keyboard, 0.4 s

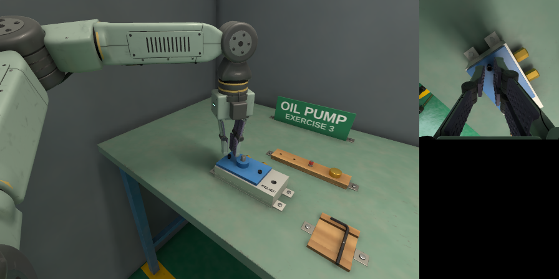R 50 293 440, 0 100 0, 96 0 27, 13. Camera 373, 0 52 85, 100 1 0

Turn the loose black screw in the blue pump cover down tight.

> f3 q33
